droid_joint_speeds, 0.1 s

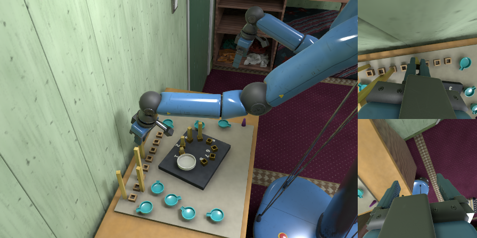R joints -2 10 103 0 -103 2, 523 -200 153, 17 0 -98, 0 -100 0, 94. L joints 21 37 53 9 -72 -28, 683 412 116, 34 -3 -94, -9 -100 0, 13. Torso joints 830. Camera 175 1003 935, 36 -63 -69, -88 -47 -3

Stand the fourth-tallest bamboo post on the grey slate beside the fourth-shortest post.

[0.00, 0.00, 0.00, 0.00, 0.00, 0.00, 0.00, 0.00, 0.00, 0.04, 0.00, -0.04, 0.01, 1.00, 0.000]
